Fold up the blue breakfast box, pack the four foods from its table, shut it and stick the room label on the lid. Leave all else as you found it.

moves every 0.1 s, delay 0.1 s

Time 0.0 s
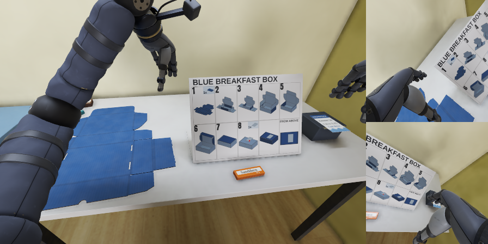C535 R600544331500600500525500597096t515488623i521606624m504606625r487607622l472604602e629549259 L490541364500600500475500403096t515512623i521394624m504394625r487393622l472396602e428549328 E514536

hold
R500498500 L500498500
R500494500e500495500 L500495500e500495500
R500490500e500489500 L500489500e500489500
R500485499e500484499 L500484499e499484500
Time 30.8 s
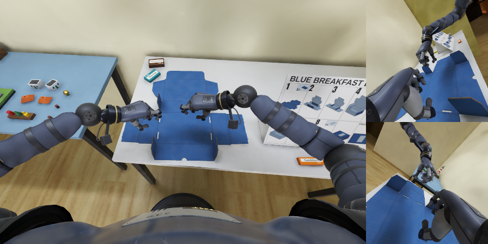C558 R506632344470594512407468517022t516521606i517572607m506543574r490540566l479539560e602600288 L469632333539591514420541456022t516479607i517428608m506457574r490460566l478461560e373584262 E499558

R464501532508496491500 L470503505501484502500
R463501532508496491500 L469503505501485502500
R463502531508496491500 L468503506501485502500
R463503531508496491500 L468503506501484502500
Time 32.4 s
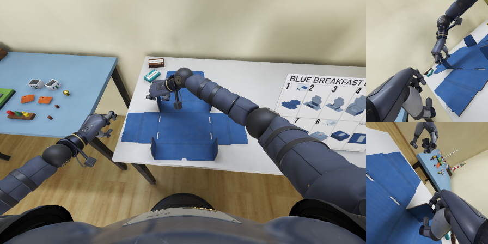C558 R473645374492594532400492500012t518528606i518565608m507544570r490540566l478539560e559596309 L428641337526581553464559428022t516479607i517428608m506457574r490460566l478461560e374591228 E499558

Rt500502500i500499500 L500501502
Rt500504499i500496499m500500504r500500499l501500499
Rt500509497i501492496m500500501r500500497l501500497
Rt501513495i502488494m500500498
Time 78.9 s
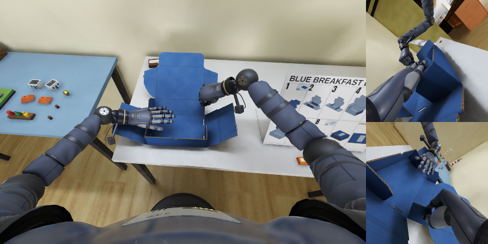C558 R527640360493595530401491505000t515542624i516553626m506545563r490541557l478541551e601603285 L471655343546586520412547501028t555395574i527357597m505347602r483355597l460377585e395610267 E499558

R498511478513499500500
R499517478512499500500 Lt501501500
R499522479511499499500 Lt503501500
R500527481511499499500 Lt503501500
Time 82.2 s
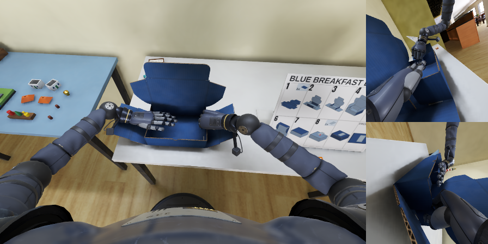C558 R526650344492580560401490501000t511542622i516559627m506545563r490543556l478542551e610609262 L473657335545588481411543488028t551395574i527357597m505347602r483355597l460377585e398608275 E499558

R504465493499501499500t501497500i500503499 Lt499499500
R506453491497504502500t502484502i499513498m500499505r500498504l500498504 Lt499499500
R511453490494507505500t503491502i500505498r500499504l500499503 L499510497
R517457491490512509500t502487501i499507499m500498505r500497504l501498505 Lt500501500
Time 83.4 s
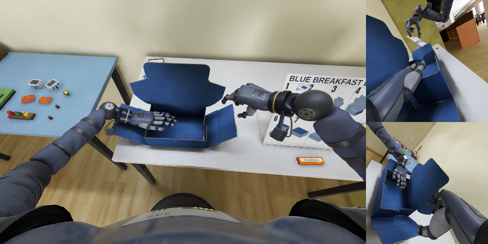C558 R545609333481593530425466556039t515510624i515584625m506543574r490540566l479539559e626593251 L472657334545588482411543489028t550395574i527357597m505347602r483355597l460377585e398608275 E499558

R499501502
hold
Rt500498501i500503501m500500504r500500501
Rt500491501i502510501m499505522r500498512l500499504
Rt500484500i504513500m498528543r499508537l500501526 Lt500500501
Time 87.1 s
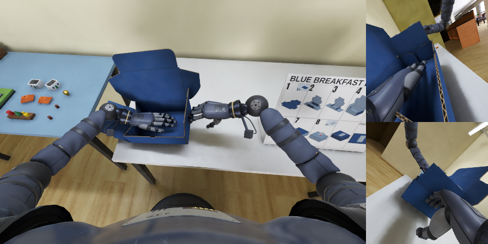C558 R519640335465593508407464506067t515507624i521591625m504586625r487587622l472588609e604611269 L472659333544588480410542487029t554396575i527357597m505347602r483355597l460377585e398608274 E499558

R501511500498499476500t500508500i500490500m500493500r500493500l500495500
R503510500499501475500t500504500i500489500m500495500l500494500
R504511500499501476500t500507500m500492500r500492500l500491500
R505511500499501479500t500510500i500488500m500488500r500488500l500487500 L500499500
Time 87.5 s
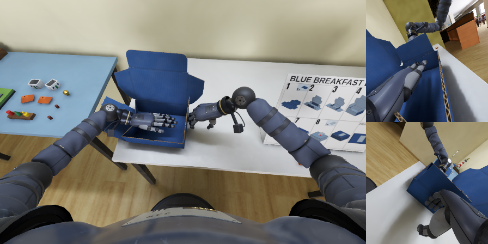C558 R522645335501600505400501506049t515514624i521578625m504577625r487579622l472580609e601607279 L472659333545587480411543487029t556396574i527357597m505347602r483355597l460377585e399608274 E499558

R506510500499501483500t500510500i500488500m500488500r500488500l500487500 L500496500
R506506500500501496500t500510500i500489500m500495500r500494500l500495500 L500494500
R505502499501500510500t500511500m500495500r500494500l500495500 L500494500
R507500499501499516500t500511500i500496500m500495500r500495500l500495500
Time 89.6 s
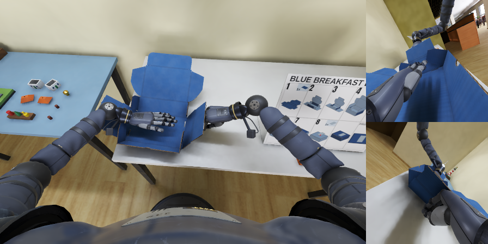C558 R527647335473596507404472504000t514551622i521554626m504551624r487551622l472553609e607608268 L472657333545587479411543487029t556396574i527357597m505347602r483355597l460377585e398608274 E499558

R500500499
hold
hold
hold
R520496497t506529482i498480490m500491495r500501500 L500479499501500503500
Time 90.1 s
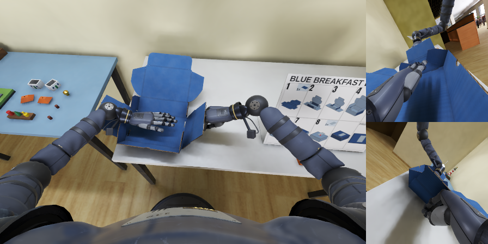C558 R527647334473596507404472505000t514551622i521553625m504551624r487551622l472553609e607608268 L472657333545587479411543487029t556396574i527357597m505347602r483355597l460377585e398608274 E499558

R539491494t504514493i499488495m500496498r500503500l500502500 L499460499502501507500
R541479493t502487501i500506499m500509500r500508500l500511500 L498465499504501515500
R532468493500501500500t501487503i499503500m500505501r500505500l500505500 L498480499506502523500
R520460493500505499500t501481503i500509500m500510501r500511500l500508500 L497488500507502526500
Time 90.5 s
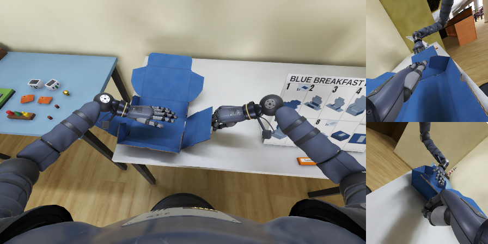C558 R541640332473596507404472505000t514546622i522556625m504555624r487556622l472560609e618600262 L471644333529594483404528490029t556396574i527357597m505347602r483355597l460377585e391599278 E499558

R509457490500509497500t500490502i500504501m500504501r500505500l500503500 L496492500508502527500
R496457485501516496500t500487500i500511500m500511500r500509500l500511500 L496492499508502527500
R486459481502522495500t500497500i499502500m500503500r500502500l500503500 L497493498507502526500
R480460478503524494500t500491500i499509500m500509500r500509500l501509500 L497499498507502526500
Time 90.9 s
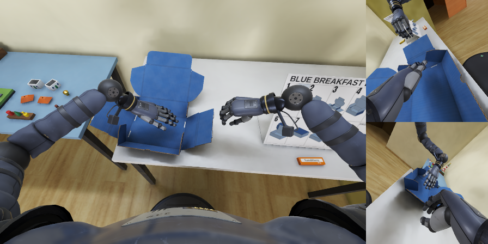C558 R544621327480597513405477523022t515529624i521565625m504565625r487565622l472568609e627589257 L468641333488599495401488494029t556396574i527357597m505347602r483355597l460377585e392592286 E499558

R479463480503523495500t500491500i500509500m500509500r500509500l501508500 L497507500507502524500
R486478489501515498500t500492500m500508500 L498517501504501515500
R495493497 L498525500501501506500e505504502
R500500500500501500500 L497525500
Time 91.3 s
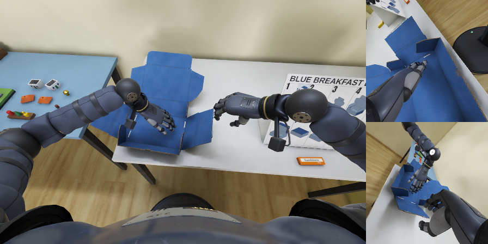C558 R537608320490597520414481547040t515520624i521574625m504574625r487575622l473576609e627588259 L466647333460592503409460494029t556396574i527357597m505347602r483355597l460377585e397592291 E499558

L496519501
L494515500
L492515500m499501502
L494513500m499501502
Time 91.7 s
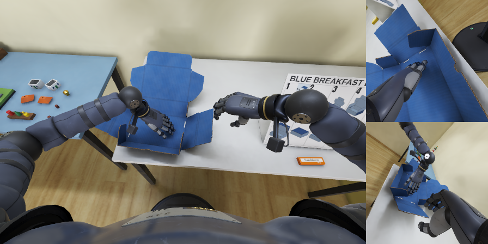C558 R537608321490597521414481547040t515519625i521575625m504575625r487575622l473576609e627588259 L464652335462593504407463494031t556396574i527357597m505344597r483355597l460377585e395593289 E499558

hold
hold
Lm498505507
Lm497506508
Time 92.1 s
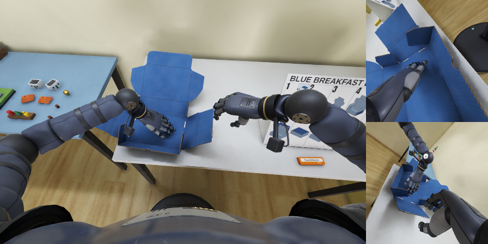C558 R537609320490597521414481547040t515519625i521575625m504575625r487575622l473576609e627588259 L463653335465593504406465494032t556396574i527357597m506341595r483355597l460377585e394593288 E499558

Lm497507509
R501500503 Lm497508510
Lm497509511
Lm497510512
R501501502 Lm497511513
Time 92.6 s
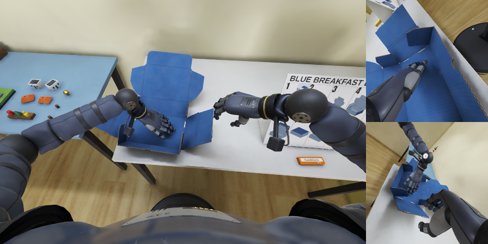C558 R537608321490597521414481547040t515519625i521575625m504575625r487575622l473576609e627588260 L464653335465594505406466495031t556396574i527357597m505343597r483355597l460377585e394593288 E499558

Lm497511513
Lm497512514
L501508500m497512514
L505508500498498507500
L511509501498496507500m497512512
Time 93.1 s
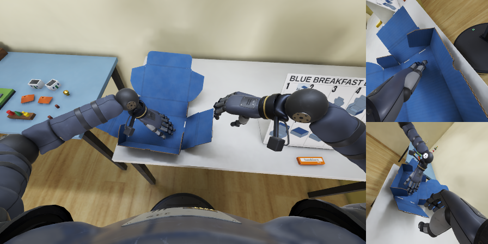C558 R538608321490597521414481547040t515519625i521575625m504575625r487575622l473576609e628588260 L465652335466594505406466494029t556396574i527357597m505346602r483355597l460377585e395594289 E499558

L517510501498495507500m497511511
L521511501498495508500m497510509
L522512501497495508500m497510508
L522512500497495508500
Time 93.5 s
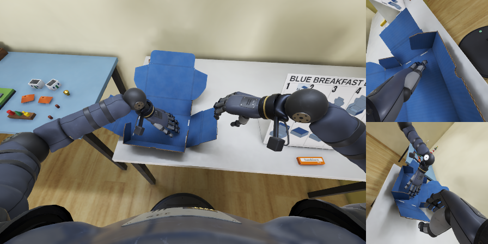C558 R538608321490597521414481547040t515519625i521575625m504575625r487575622l473576609e628588260 L475652336467595503406468487026t556396574i527357597m503352608r483355597l460377585e401596292 E499558

L521512499497495509500m499506505
L522513499497495509500m499505504
L523513500496495509500m500504503
L520512499496496509500m501502502
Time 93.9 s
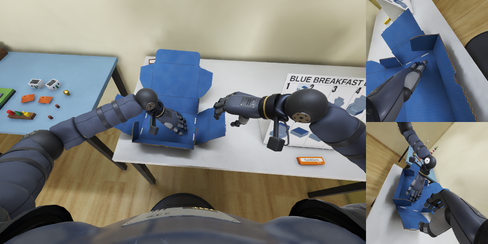C558 R538608321490597521414481547040t515519625i521575625m504575625r487575622l473576609e628588260 L485652336467594500407468480026t556396574i527357597m501353607r483355597l460377585e409599295 E499558

L515512499m502502502
L509512499496499509500m503502502
L504511498496499508500m504502503
L500511498
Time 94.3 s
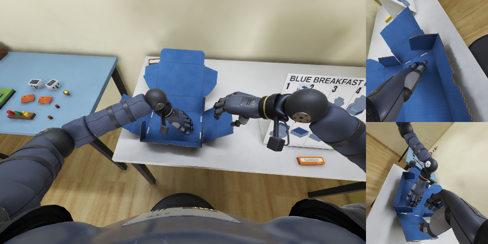C558 R538608321490597521414481547040t515519625i521575625m504575625r487575622l473576609e628588259 L488652336466594499408467478028t556396574i527357597m500348603r483355597l460377585e413600296 E499558

Lm505504505
Lm506504505
hold
Rt500499500i500501500m500499500 Lm507505506
Rt500493501i499509501m500490495r500495498l500499500
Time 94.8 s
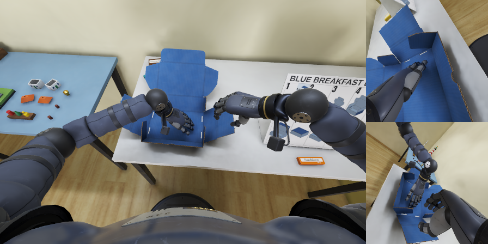C558 R538608321490597521414481547041t515519625i521576626m504574625r487574622l473576609e628588259 L488653336466594499409466478030t556396574i527357597m502345600r483355597l460377585e413600296 E499558

Rt500482501i497520501m501478480r501480487l502485496 Lm507506507
Rt500474499i495525499m502472461r502469468l506467481 Lm507506507
Rt500477498i495520497m502482458r502474454l506467463 Lm508507508
Rt500486497m501494474r501487464l502481461
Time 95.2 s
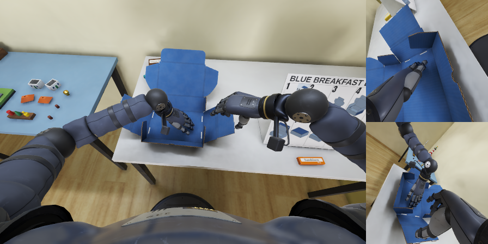C558 R538608321490597521414481547065t515493624i516602625m506544586r489542588l478542588e628588259 L488653336466594499409466477030t556396574i527357597m503345600r483355597l460377585e413600296 E499558

Rm501499490r501497483l501497473
Rm500500497l501501488
Rr501500498l501500498
R496506503499497499500t500508502i500495502m500500499r500501495l500500498 Lm508507507
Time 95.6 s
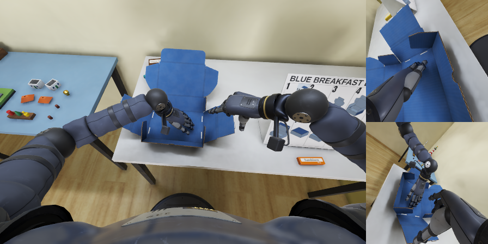C558 R538608321490597521414481547072t515488623i515605624m506544575r490539570l479539562e628588259 L488653336466594499409466477030t556396574i527357597m504345601r483355597l460377585e413600296 E499558

R489516506497492498500r500501496
R484523508496490497500t500514501i500489501 Lm508507508
R482526509496489497500i500488500 Lm508508508
R482526508497489497500t500507499i500490499
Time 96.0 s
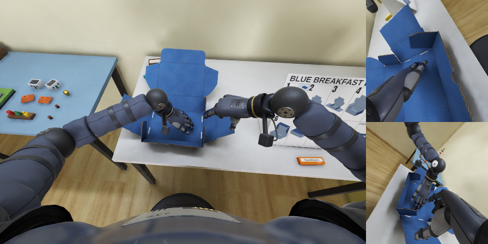C558 R531617323492599514407487535051t515502625i515592626m506544575r490540566l479539560e621595267 L488653336466594499409466477030t556396574i527357597m504346601r483355597l460377585e413600296 E499558

R483526508497489497500t500508500i500489500 Lm507506507
R486528507497491498500t500512500i500487500 Lm507508508
R490531505498494498500t500512500i500487500
R494532503498496499500t500510500i500488500
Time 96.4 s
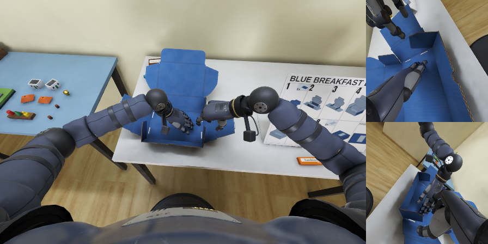C558 R524632326495599509403493522029t515516624i515575625m506544575r490540566l479539560e613601272 L488653336466594499409466477030t556396574i527357597m504346601r483355597l460377585e413600296 E499558

R498530502t500509500i500488500
R500523501t500509500i500495500 Lm507509509
R501511500t501505500i500498500
Rt501509498i501488497m500500499r500500499l500500499
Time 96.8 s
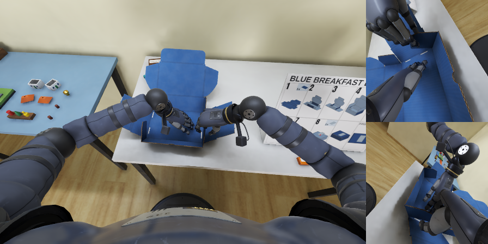C558 R524640326494599508403493521015t515525624i515567625m506544574r490540566l479539560e612604270 L488653336466594499409466477029t556396574i527357597m504346601r483355597l460377585e413600296 E499558

Rt500502500i500497500m499500500r499500500l501500500
Rt500503500i500497500m500500501 Lm507509509
R500500502t500502501i500499501m500500501
Rt500504500
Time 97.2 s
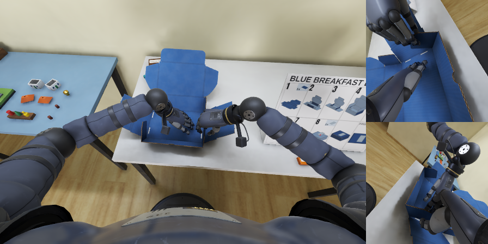C558 R524639326494599508403492521008t515530624i516561625m506544575r490540566l479539560e612604270 L488653336466594499409466477029t556396574i527357597m504346601r483355597l460377585e413600296 E499558

Rt500504500i500496500 Lm507509510
R501501501t499505500i500496500r501500500
Ri500496500
Rt500504500i501496500 Lm507508508
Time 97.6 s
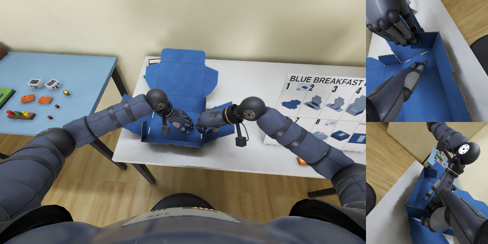C558 R524639326494599508403493521001t515534624i516557625m506544575r490540566l479539560e612604270 L488653336466594499409467477029t556396574i527357597m504346602r483355597l460377585e413600296 E499558

Rt500505500i500496500
Rt500505500i500496500
Rt500505500i500496500 Lm507509509
Rt501508497i501492497m500500499l500500499
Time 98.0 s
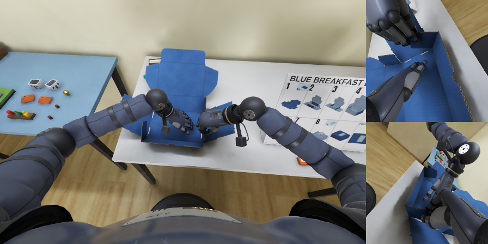C558 R524639326494599508403492521000t515539625i516554626m506544575r491540566l479539560e612604270 L488653336466594499409467477030t556396574i527357597m504346601r483355597l460377585e413600296 E499558

Rt503523489i505476488m500500497r500500497l500500498 Lm507510509
Rt505536479i508465477l500500497
Rt506539476i509463474m500500497r500500497
R501502506496500500500m500500497r500500497l501500497 Lm507510510
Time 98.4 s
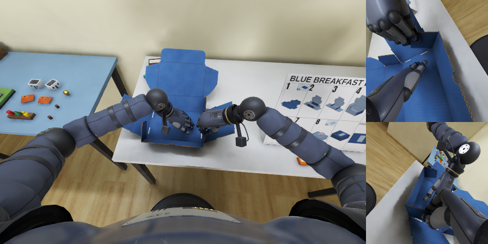C558 R524640326494600508403493521000t515541624i517552625m506544571r491540563l479539557e612604270 L488653336466594499409467477029t556396574i527357597m504346601r483355597l460377585e413600296 E499558

R502505515488500501500t506538477m500500497 Lm507511511
R503509521483500501500i509463474m500500497r499500497l501501498
R503512522482500501500m500500497r499500497l500500498
R502514520482500501500
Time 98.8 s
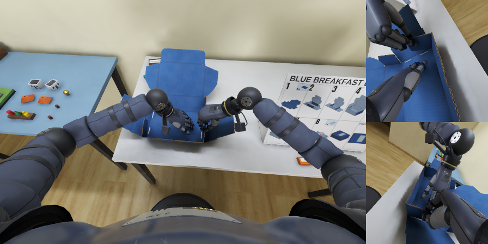C558 R525643333492598483403496523000t515541623i517552625m506544567r490540559l479540554e606604279 L488653336466594499409466477029t556396574i527357597m504346601r483355597l460377585e413600296 E499558

R502517519482500501500m500500497r500501497l500500498 Lm507511511
R502514514486500501500
R501508507m500500497l500501499
hold
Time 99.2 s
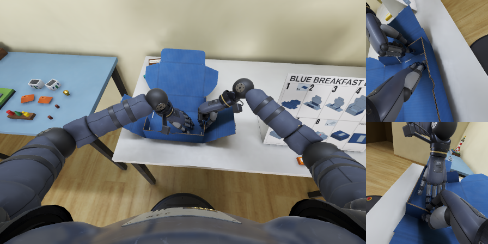C558 R525646337490594466403498523000t515541623i517552625m506544564r490540557l479540552e599605286 L489653336466594499409467477029t556396574i527357597m504346601r483355597l460377585e413600296 E499558

Rm500501498r500502499l500501499
Lm507511512
hold
hold
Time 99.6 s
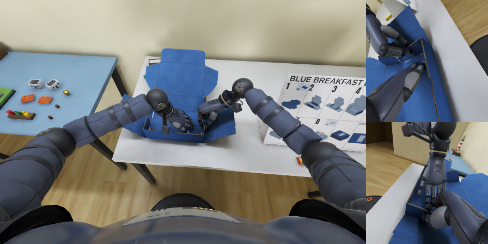C558 R525646337490594467403498523000t515541623i517552625m506545563r490542556l478541551e598605286 L488652336466594499409467477029t556396574i527357597m504346602r483355597l460377585e413600297 E499558

L497499497m507513512
L493480497m507514513
L486464500m505513511
L477457503m498499499
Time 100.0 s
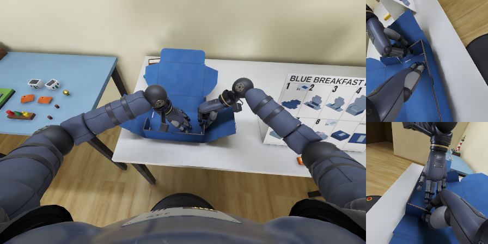C558 R525646337490594467403498523000t515541623i517552625m506545563r490542556l478541551e598604286 L485644335462592497410462479023t556396574i527357597m511360614r483355597l460377585e411596298 E499558

L471465506500503495500m495491492
L472479510503507483500m494490491
L477494512505509476500m496492492
L483507513506510473500m498495495
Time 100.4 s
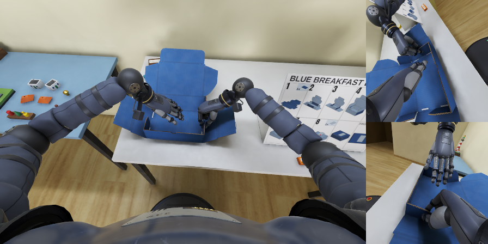C558 R525646337490594467403498523000t515541623i517551625m506545563r490542556l478541551e598604286 L474634339483598504402483486028t556396574i527357597m505349605r483355597l460377585e396592290 E499558

R501504500500500500500 L487515514507510471500
L488517515508510471500
L488520515508510471500m500499499
L489525515507509471500m500499498
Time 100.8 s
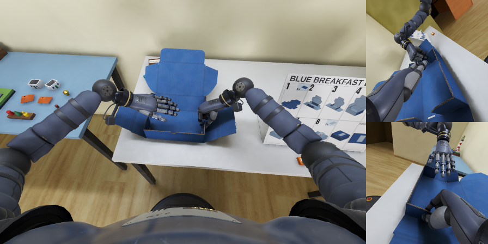C558 R525646338490594467403498523000t515541623i517551625m506545563r490542556l478541551e598605286 L471640345528595514404528503029t556396574i527357597m504346602r483355597l460377585e391599278 E499558

L492531512505507477500m500499498
L497537506503503488500
L503533502502501497500m500499498
L506521500m500498497
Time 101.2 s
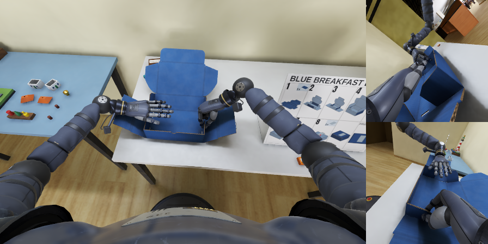C558 R525646338490594467403498523000t515541623i517551625m506545563r490542556l478541551e598605286 L470654349549585516413548511028t555396574i527357597m504349605r483355597l460377585e399608275 E499558

R501503499t503521491i504479490 L505510500
Rt501500500i500499500 L503509499m500497497
Rt500498500i500501500
R501502499t500498500i500502500
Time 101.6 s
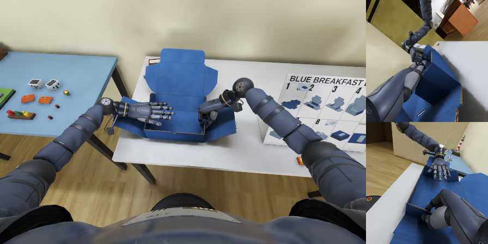C558 R525647338490594467403498523000t515539624i516554626m506545563r490542556l478541551e598605286 L471655349549586515413548511029t555396574i527357597m504347603r483355597l460377585e400608276 E499558

R502489500t500501499i500499499 Lt501501500m500498497
R503468501t500499500i500500499 Lm500499499
R503457508503500500500t500492500i499508499m500500502r500499502l500499502 Lm500501500
R504460520507499500500t500483501i499518499m500497504r500497503l501498503 Lt502501500
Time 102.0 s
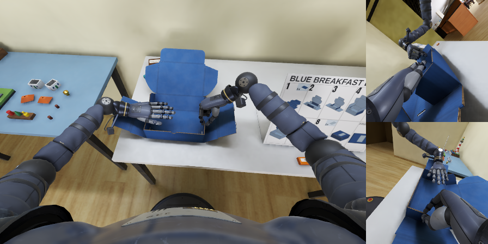C558 R526633340490595470403497523003t515534624i516559625m506545564r490541557l478540552e600601288 L471654349548586515412547510029t553395574i527357597m504347602r483355597l460377585e400608276 E499558

R504471533511498500500t500492501i499509501m500499507r500499506l501499505 Lt501500501
R504484542515498500500t500489500i499510500m500500504r500500504 L501509498501500499500
R504492547517498500500t500493500i500504500m500500503r500499503l500500502 Lt502501501
R505495549517498500500i500505500m500500502r500500502l500500502 L501508499t503502500
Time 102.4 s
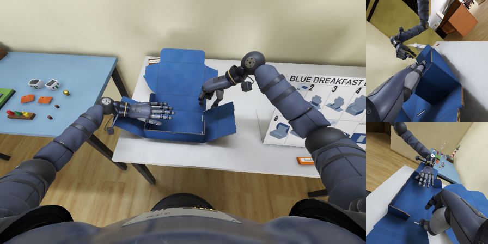C558 R528626356491599489402493519021t515522624i515572625m506543569r491540562l479540556e598596295 L471655349549586515413547510028t554396575i527357597m504347602r483355597l460377585e400608277 E499558

R504497538513498500500m500500505r500500502 Lt504502500
R501499518507499500500r500500502l500500502
Rr500500502 Lt502501500
Rl500500501 Lt502501500
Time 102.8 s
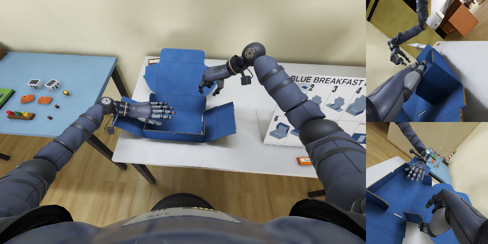C558 R529625366491600501402491517024t515520624i515574625m506543574r491540565l479539559e595595298 L471654349548586515412547510029t554396574i527357597m504347602r483355597l460377585e400608277 E499558

R500501500
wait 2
R499501500
Lt503501501
Lt504501501
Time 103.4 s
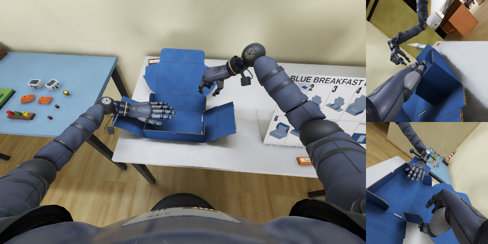C558 R529626366491600501402491517024t515520624i515574625m506543574r491540566l479539559e595595298 L471654349548586514412547510029t555396574i527357597m504347602r483355597l460377585e400608277 E499558

hold
Lt502501500
R499502501501500500500t500501500i500499500
R499507501507500499500t501505499i501495499m500500499
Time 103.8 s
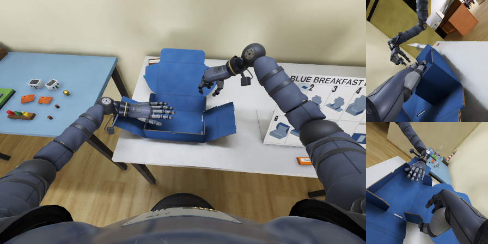C558 R529626366491600502402491517024t515520624i515574625m506543574r491540566l479539559e595595297 L471654349548586515412547510029t556396574i527357597m504347602r483355597l460377585e400608276 E499558

R499514501513500499500t500503500i500497500m500500501
R498519500510500499500t500507499i500493499m500501500
R499522500t502518496i502482496m500500497r500500498l500500498
R498524501t500502500i500497500m500500501r500500501l500500501
